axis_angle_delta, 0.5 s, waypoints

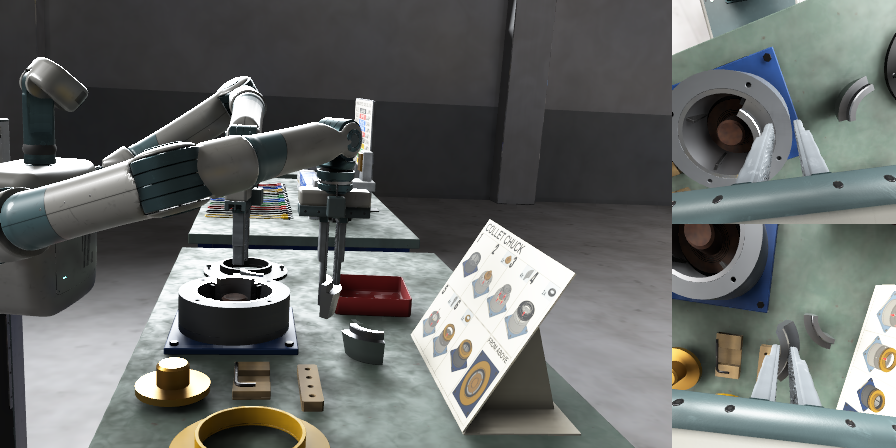R 678 -142 173, -1 0 -100, 98 18 -1, 14. L 461 98 137, -1 1 -100, 2 100 1, 30. Base. Camera 756 -1365 520, -6 98 -20, 100 7 5

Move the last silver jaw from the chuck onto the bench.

right position: 10.5 -10.0 -4.0; rotation: -0.46 -0.89 -0.03 0.5; gripper: 0.0
left position: 0.1 -5.0 -3.0; rotation: -0.06 0.00 1.00 11.0
base: 0.0 0.0 0.0
